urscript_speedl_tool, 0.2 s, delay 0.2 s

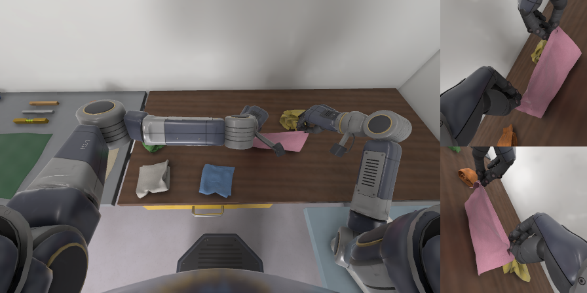R 291 497 388, -1 96 28, -65 -22 73, 0, tips 15 49 120, 23 57 126, 3 55 125, -13 49 121, -27 51 110. L 116 497 386, -1 96 28, -55 23 -80, 0, tips 15 -43 124, 22 -51 126, 5 -43 123, -12 -47 122, -28 -49 109. Base. Head 0 57. Camera 1470, 0 84 54, 100 0 0

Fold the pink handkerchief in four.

speedl(in_tool([0.050, -0.060, 0.033, 0.00, -0.02, 0.01]), a=5) # right
rq_move(255) # right
set_thumb([0.000, 0.000, 0.000]) # right
set_index([0.000, 0.000, 0.000]) # right
set_middle([0.000, 0.000, 0.000]) # right
set_ring([0.000, 0.000, 0.000]) # right
set_little([0.000, 0.000, 0.000]) # right
speedl(in_tool([0.042, 0.066, 0.035, 0.03, -0.02, -0.01]), a=5) # left
rq_move(255) # left
set_thumb([0.000, 0.000, 0.000]) # left
set_index([0.000, 0.000, 0.000]) # left
set_middle([0.000, 0.000, 0.000]) # left
set_ring([0.000, 0.000, 0.000]) # left
set_little([0.000, 0.000, 0.000]) # left
set_base([0.000, 0.000, 0.00])
set_head([0.00, 0.00])
